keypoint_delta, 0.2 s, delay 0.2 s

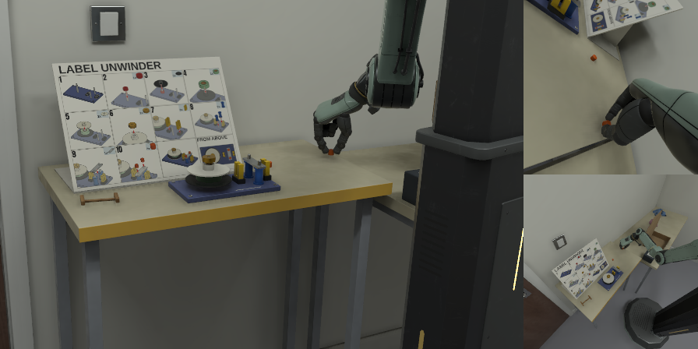R 201 490 1772, 6 96 29, -98 0 21, 3, tips 20 39 148, 22 69 150, 8 53 81, -13 48 73. Base. Camera 1372, 1 31 95, 100 -4 0

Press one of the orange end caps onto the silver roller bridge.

R451478448489501502497501497t501507498i501494497m500501497r500501497 B500500500
